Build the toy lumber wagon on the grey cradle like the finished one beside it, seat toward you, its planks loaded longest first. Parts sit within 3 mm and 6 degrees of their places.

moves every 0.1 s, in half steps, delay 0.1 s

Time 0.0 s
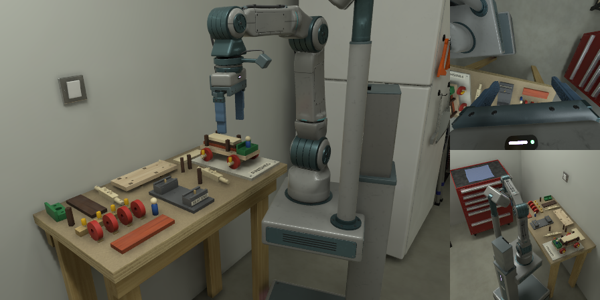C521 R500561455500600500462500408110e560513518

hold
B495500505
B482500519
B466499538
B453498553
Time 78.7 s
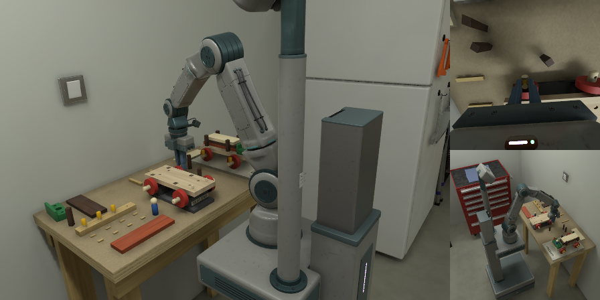C521 R453628550499600500577501436012e496521491

hold
R500500500500500500514
hold
hold
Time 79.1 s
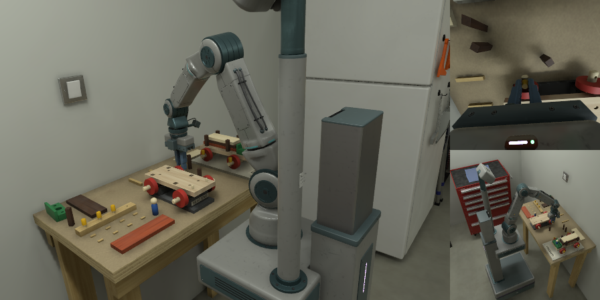C521 R453628550499600500577501436026e496521491

hold
R500492500
R500478500
R494458492
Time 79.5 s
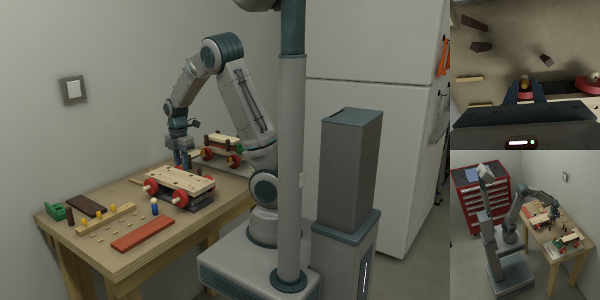C521 R453627550499600500577501436026e497521490

R481440479
R464438459
R445452439500502500500
R432476423
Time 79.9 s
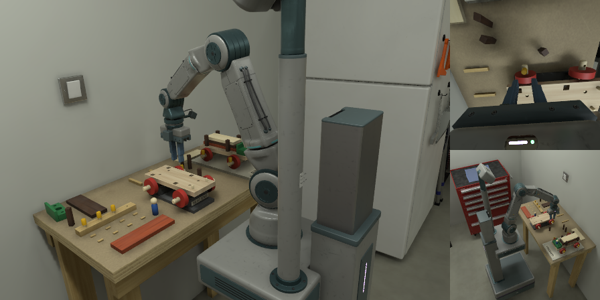C521 R448616545499600500576501436026e501518485

R424492413
R424506413500502500500
R426516414
R426524414
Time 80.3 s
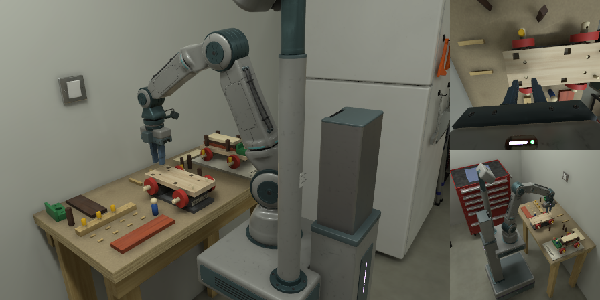C521 R432615527500600501575501434026e497519481

R426528414500502500500
R427532416e452518476
R429536417e447522475
R431536421499502502500e449524477
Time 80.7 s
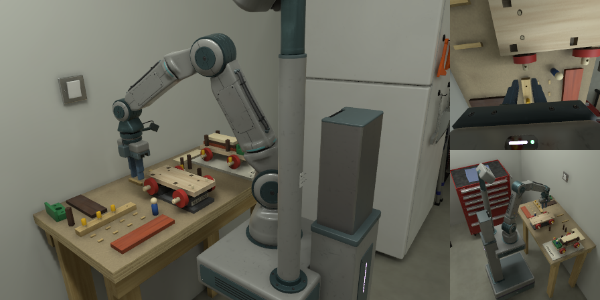C521 R417621510500600501575501434026e487523476

R435538425
R449532440
R464524459
R481514479
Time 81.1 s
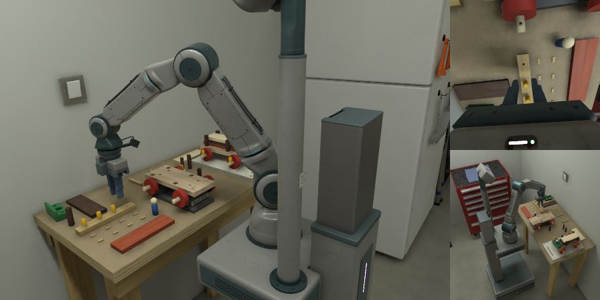C521 R405628496500600500574500433026e478527473

hold
R498502499
hold
hold
R500508500500500500504
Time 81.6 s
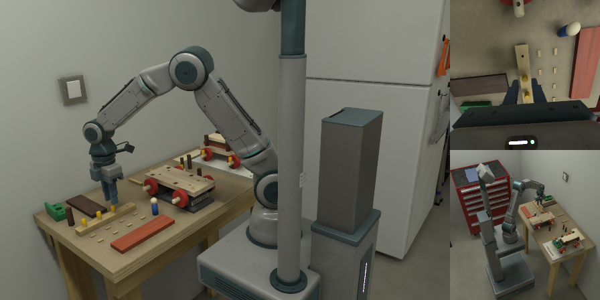C521 R403630494499600500574501433026e477528473

R500516500
R500526500
R502530501
R502526501
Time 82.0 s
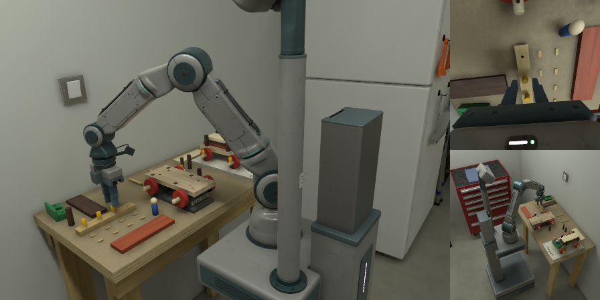C521 R403633494499600500574501433030e475529473

R500520500
hold
hold
hold
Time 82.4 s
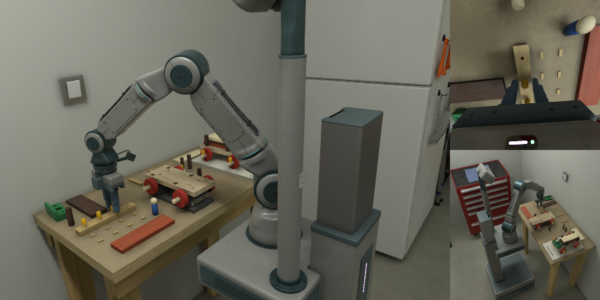C521 R403637494499600500574501433030e474530473

R500500500500500500470
hold
hold
hold
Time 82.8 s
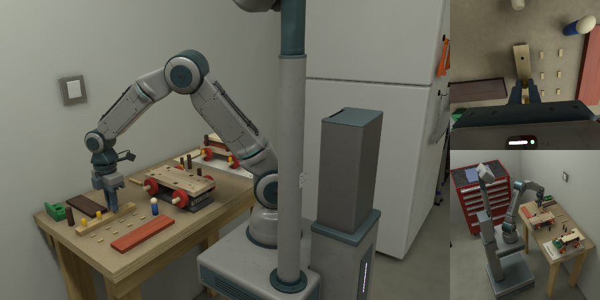C521 R403637494499600500574501433012e474530473

R502498501
R500488500
R500474500
R503452503
R508438509
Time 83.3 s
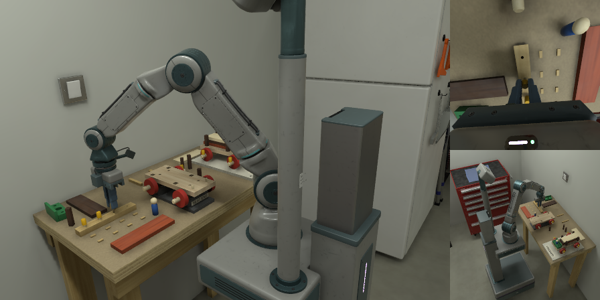C521 R403632494499600500574501433012e476528473

R525438529
R545450549500498500500
R563466568
R570478574500496500500
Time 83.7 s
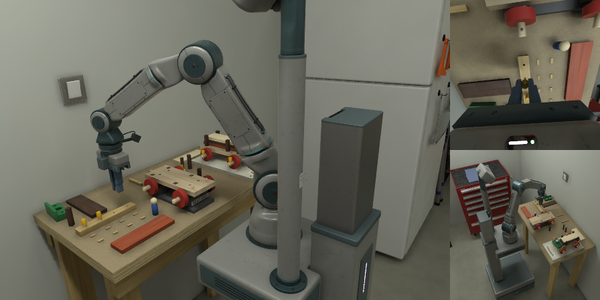C521 R411621503499600500575501434012e486523475

R568492575
R561500567500496497500
R545506549
R529506531500498500500
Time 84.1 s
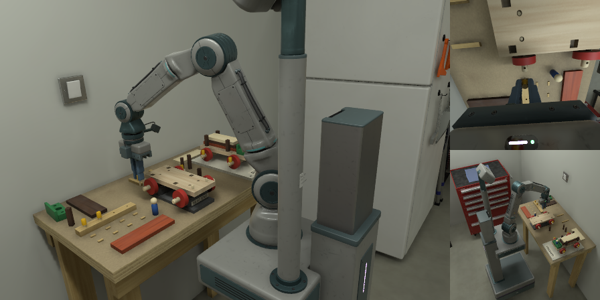C521 R424621516500600500576500435012e492521479

R512504513
hold
R500500500
hold
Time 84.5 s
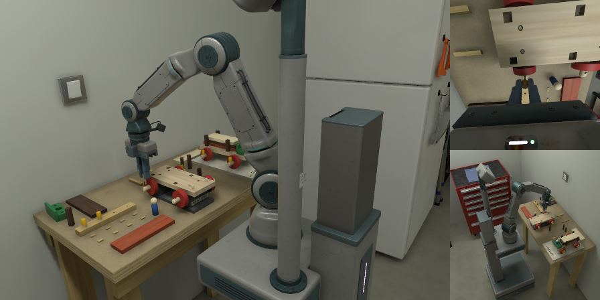C521 R426621518499600500577501436012e493520480

R500500500
R500504500
R500510500
R500512500
R500512500e488502495
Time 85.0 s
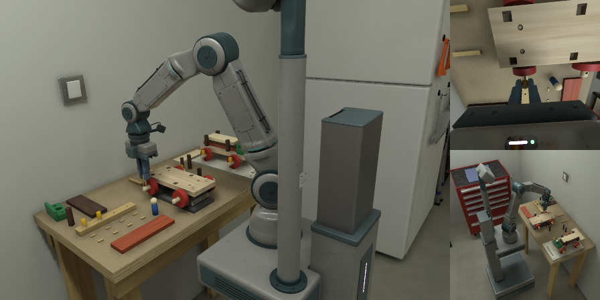C521 R426623518499600500577501436012e492521480

R500510500
R500510500
R499512502
R500512500500502500500
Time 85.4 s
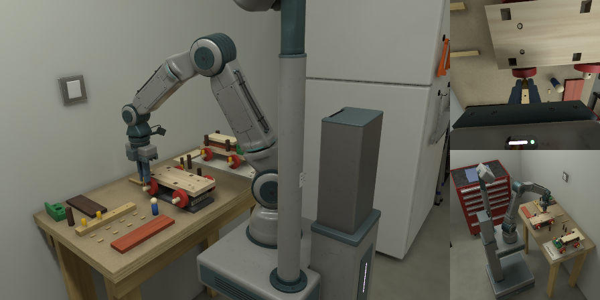C521 R425625518499600500577501436012e491521480

R500512500
R500512500
R500512500
R500510500
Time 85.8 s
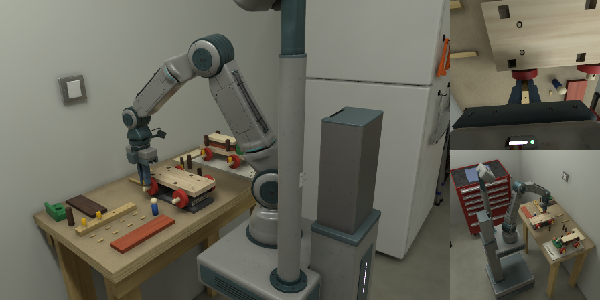C521 R425627518499600500576500435012e489522480

R500506500
hold
hold
hold
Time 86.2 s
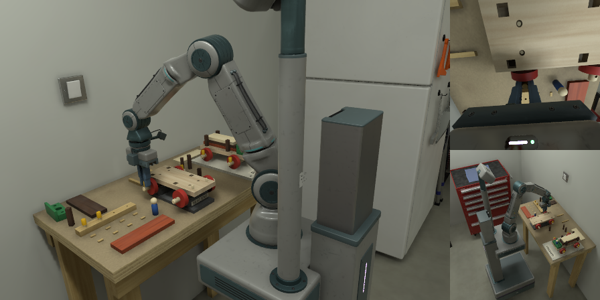C521 R425628518499600500576500435012e489522480

R500500500500500500514
hold
hold
hold
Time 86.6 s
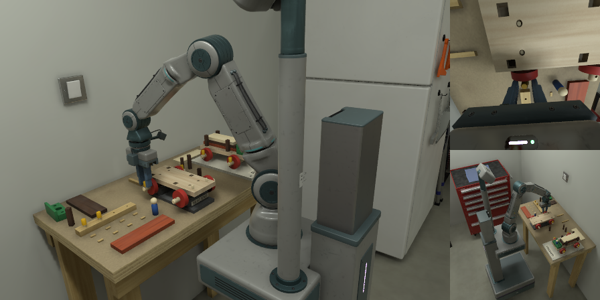C521 R425628518499600500576500435026e489522480

R500492500
R498480499
R488470487
R469468465
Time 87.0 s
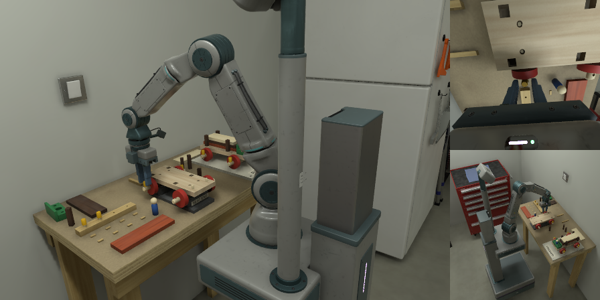C521 R424625517499600500576501435026e490521479

R449476443500502500500
R434492424
R425508416500502500500
R422520413500502500500
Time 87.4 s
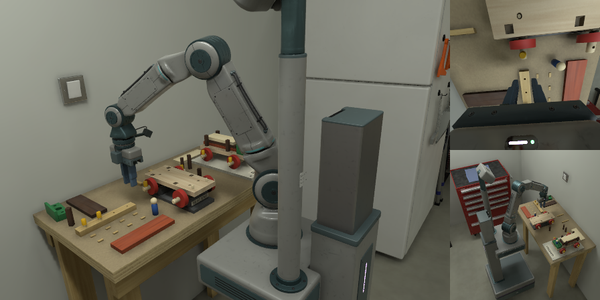C521 R412622503499600500575501434026e485523475

R426524417500502500500
R432526423500502500500
R444524436500502500500
R461522456
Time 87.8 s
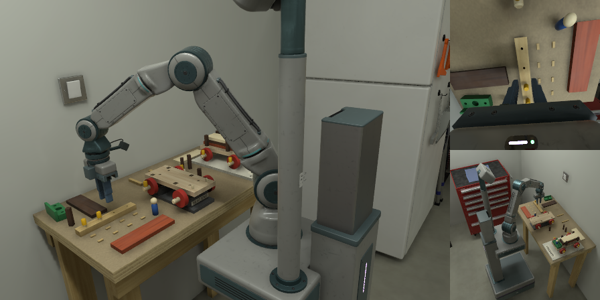C521 R398628488500600500574500433026e474529471

R480514477e482514484
hold
R498500499
hold
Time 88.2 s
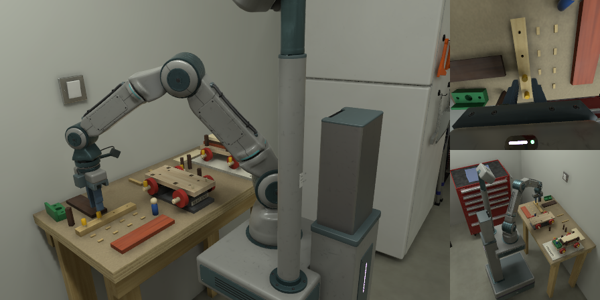C521 R395629484500600500574500433026e472531469

hold
hold
R502508501500500500504
R502518501
R500526500
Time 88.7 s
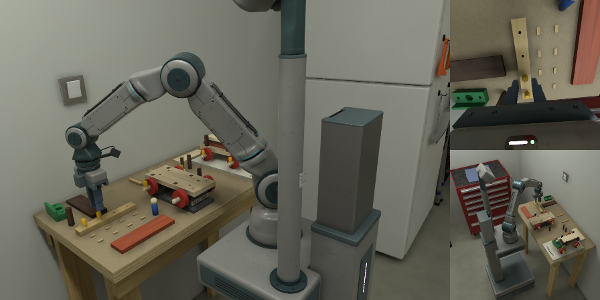C521 R395630485500600500574500433030e471532469

R500530500
R500526500
R500520500
hold
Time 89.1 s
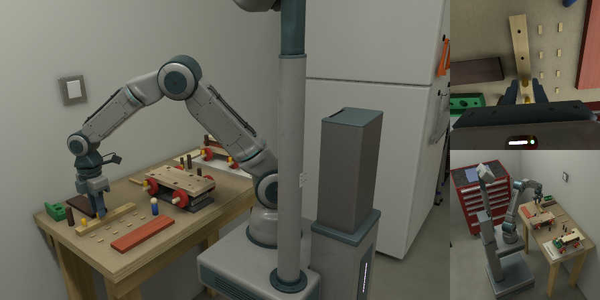C521 R395636485500600500574500433030e469533469

hold
R500500500
hold
R500500500500500500470
hold
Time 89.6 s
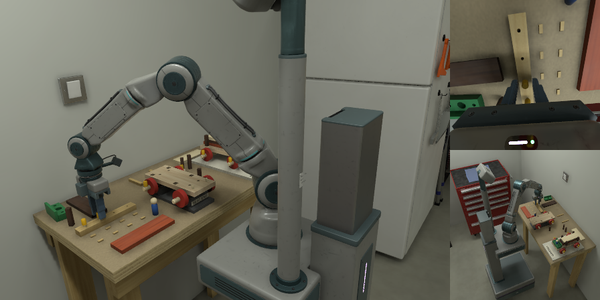C521 R395637485500600500574500433028e469533469

hold
hold
R500498500
R500486500
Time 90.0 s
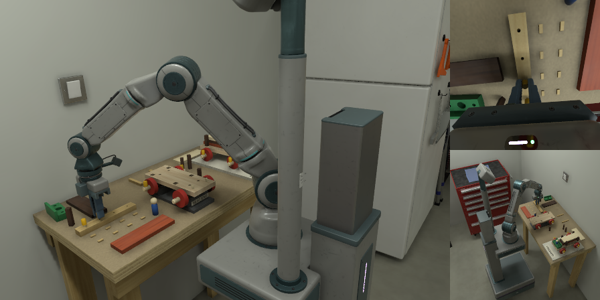C521 R395637485500600500574500433012e469533469

R502472501
R506456502
R515446507
R537442519
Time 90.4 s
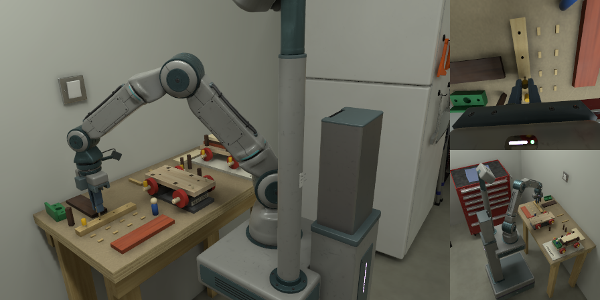C521 R396629485500600500574500433012e473530469

R563446531
R584454541
R593462546
R594468547501498498500
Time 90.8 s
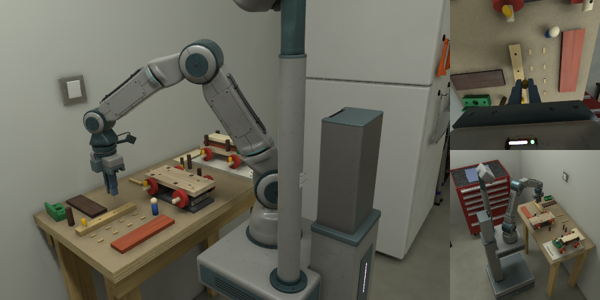C521 R411619493499600500574501433012e488522472

R597470547
R597474547
R598478548498498499500
R598482548
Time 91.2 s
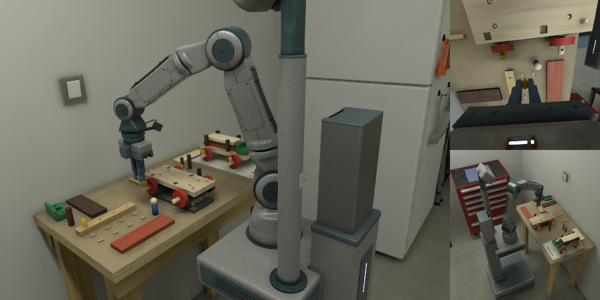C521 R431614502499600500575501434012e505516473

R598484548
R600486547
R598490548
R600494550500498500500
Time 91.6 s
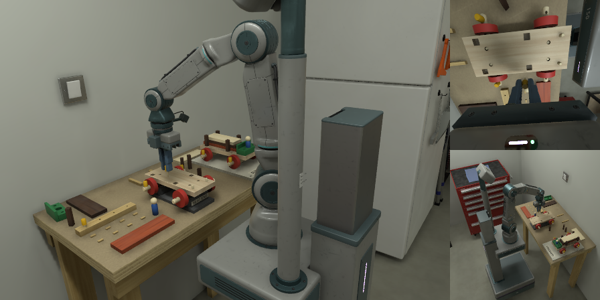C521 R452611512499600500575500434012e521513473

R600500550
R600506547
R595516546
R582530540
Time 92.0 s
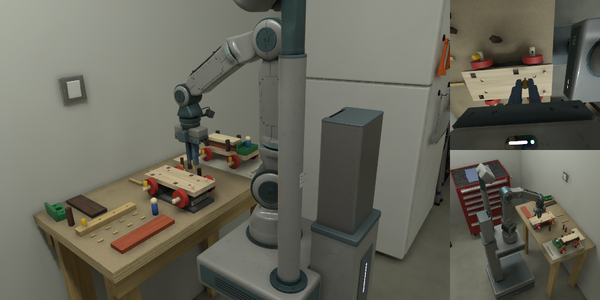C521 R473612522499600500576501435012e532513471

R563542531501498498500
R535542517
R515534507
R503520503
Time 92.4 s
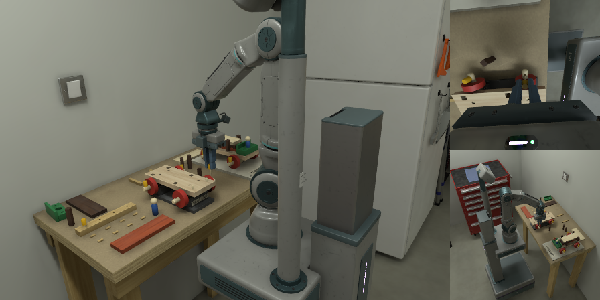C521 R481620526500600500577501436012e531513472

hold
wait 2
R500500500
R500506500
R500510500
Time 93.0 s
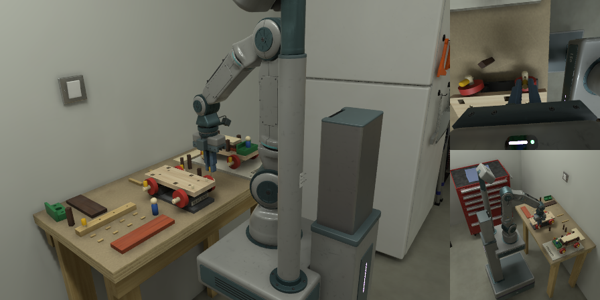C521 R482621526500600500577501436012e530513472

R498512499
R500510500
R500512500
R500512500
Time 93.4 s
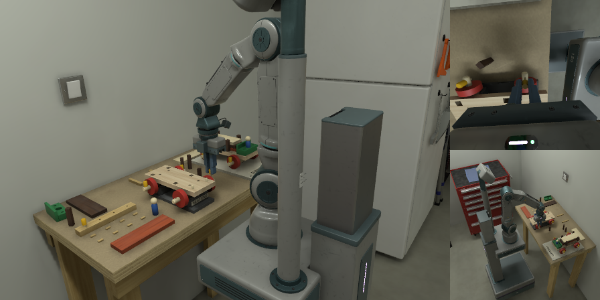C521 R481624526500600500577501436012e528513473

R500512500
R500512500
R500512500
R500512500
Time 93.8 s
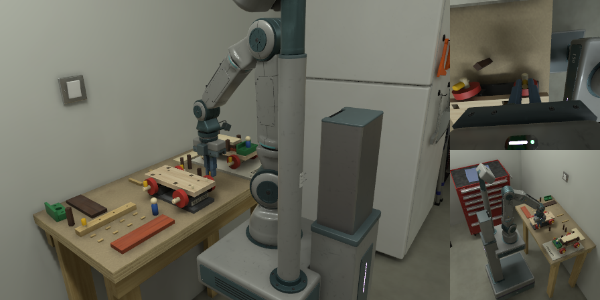C521 R481626526500600500577501436012e526513474

R500510500
R500508500
R500504500
hold
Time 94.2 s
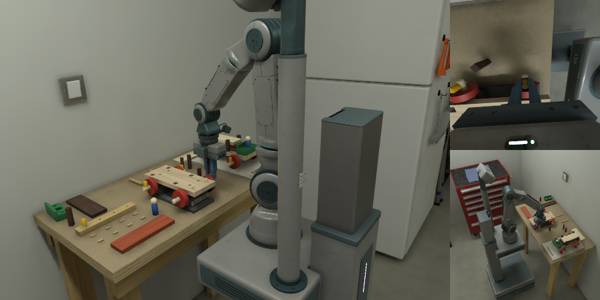C521 R481628526500600500577501436012e525513474

hold
R500500500500500500514
hold
hold
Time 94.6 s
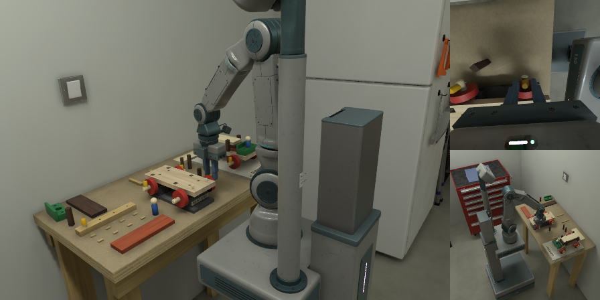C521 R481628526500600500577501436026e525513474

hold
R500492500
R500480500
R488462495
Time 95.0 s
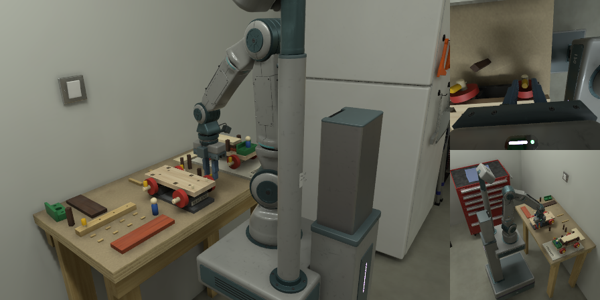C521 R481626526500600501577501436026e527513474

R472444486
R450440472
R428450461
R410466451500502500500
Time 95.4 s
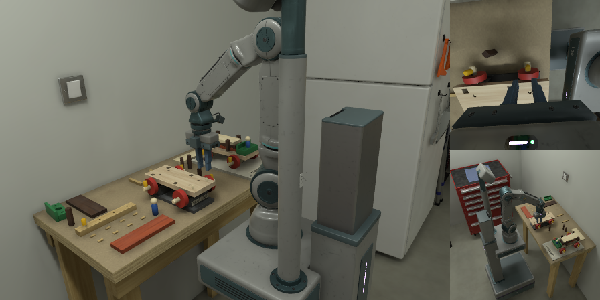C521 R472615521500600501576501436026e530513471

R403480447
R403490447
R403498447
R401504446
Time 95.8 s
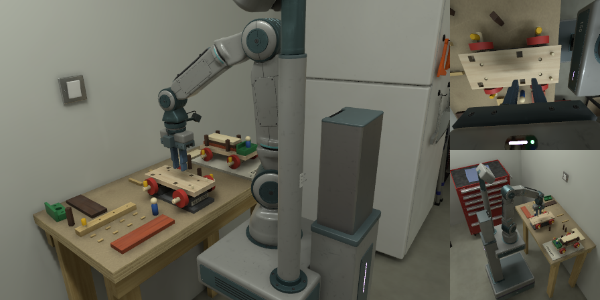C521 R452613510500600501576501435026e520513473

R403508444500502500500
R403512447
R403516447e423516491
R403518447
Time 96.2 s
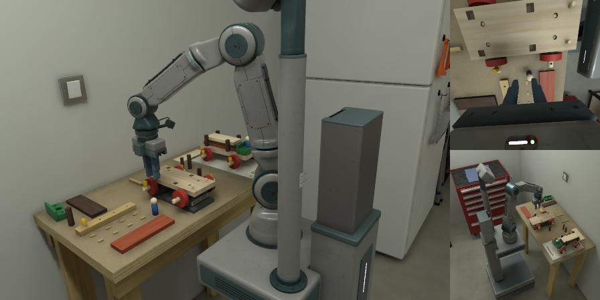C521 R432615499500600501575500434026e505516473

R404520446499502502500
R404522449
R404524449
R406526447
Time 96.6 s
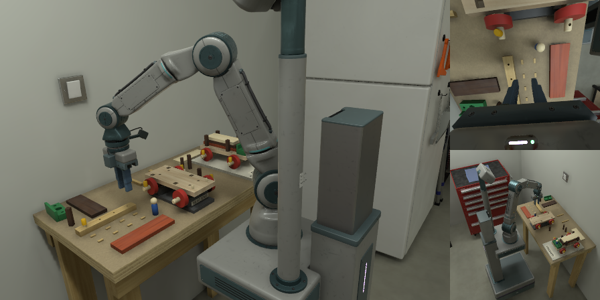C521 R412619489500600500575500433026e488522470

R407528448
R410530451502502501500
R415534455
R434532464e443542480
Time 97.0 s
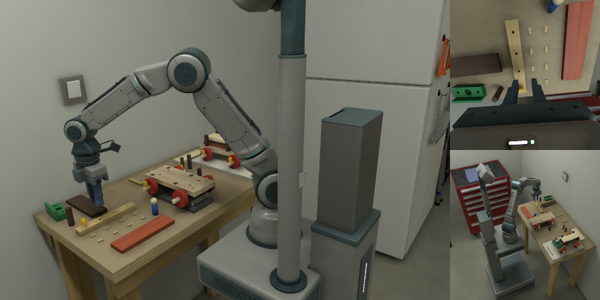C521 R393625478500600501574500433026e472531467

R459526477499500502500e462528486
R481516489
R491506498
hold
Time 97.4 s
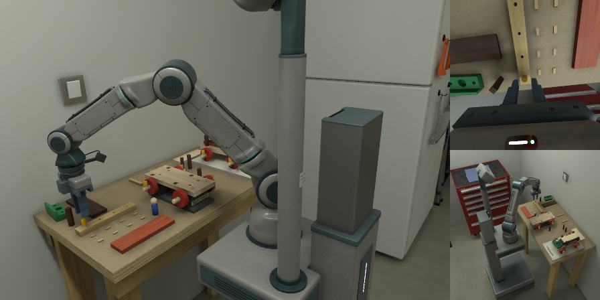C521 R387629475500600500574500433026e467535465

hold
hold
hold
R502508501500500500504
R502518501
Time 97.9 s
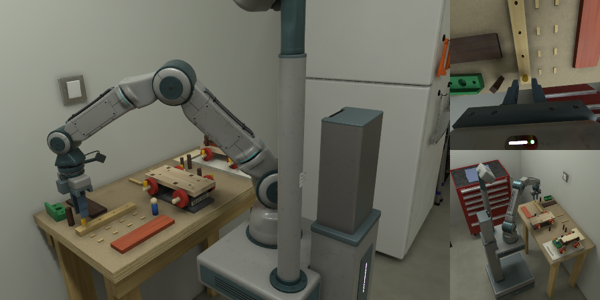C521 R387630475500600500574500433031e467535465

R500528500
R500530500
R500526500
R500518500
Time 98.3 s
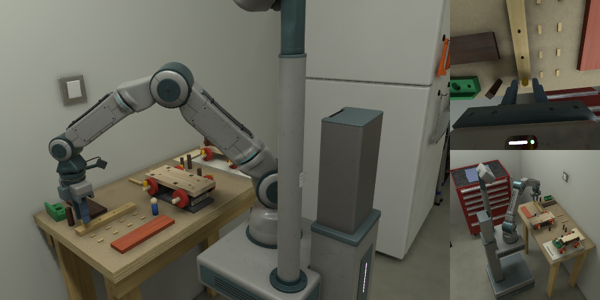C521 R387635475500600500574500433030e465537465

R500510500
hold
hold
hold
R500500500500500500470
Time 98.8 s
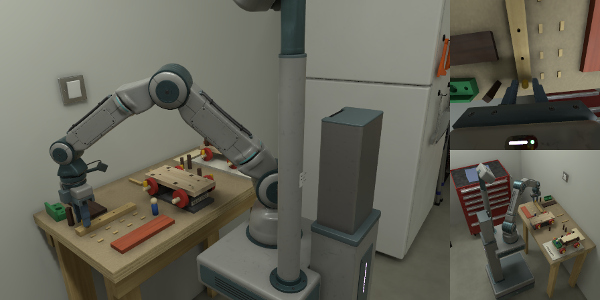C521 R387637475500600500574500433030e464537466

hold
hold
hold
R500492500
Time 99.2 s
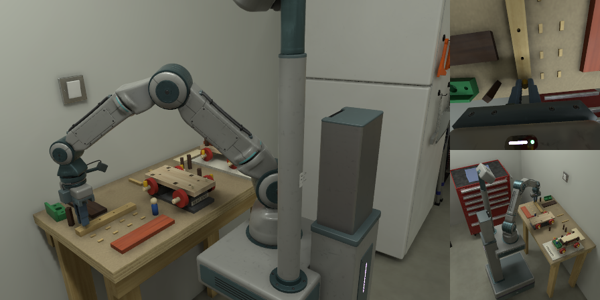C521 R387637475500600500574500433012e464537465

R500480500
R503460500
R509440502
R527430508
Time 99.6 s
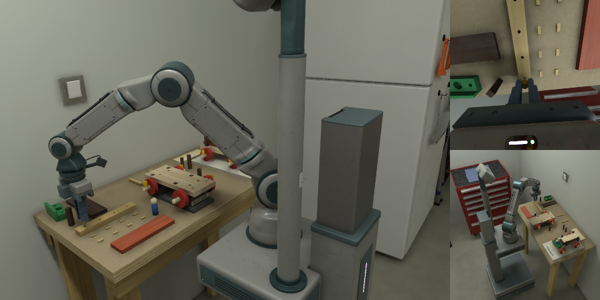C521 R387629475500600500574501433012e467535466

R557436517
R582450524
R598466530500498500500
R606480531
